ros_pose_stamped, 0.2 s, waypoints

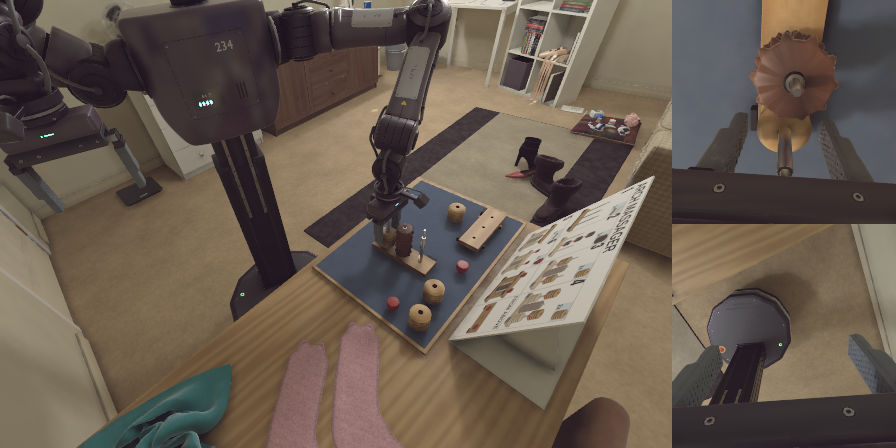R 368 -249 397, 0 0 -100, 0 -100 0, 110. L 402 278 67, 0 0 -100, 35 -94 0, 62. Base. Camera 901 -57 662, -68 26 -68, 43 90 -9
right_pose: {position: {x: 0.3678, y: -0.2489, z: 0.3968}, orientation: {x: -1.000, y: 0.000, z: 0.001, w: 0.001}}
right_gripper: {position: 0.1100}
left_pose: {position: {x: 0.4020, y: 0.2785, z: 0.0673}, orientation: {x: 0.984, y: 0.179, z: 0.000, w: 0.000}}
left_gripper: {position: 0.0619}
base: {forward: 0.0000, left: 0.0000, turn_left: 0.000}

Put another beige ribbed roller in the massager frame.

right_pose: {position: {x: 0.3677, y: -0.2488, z: 0.3969}, orientation: {x: -1.000, y: 0.000, z: 0.001, w: 0.000}}
left_pose: {position: {x: 0.4029, y: 0.2777, z: 0.0825}, orientation: {x: 0.984, y: 0.179, z: 0.000, w: 0.000}}
base: {forward: -0.0001, left: 0.0000, turn_left: 0.000}
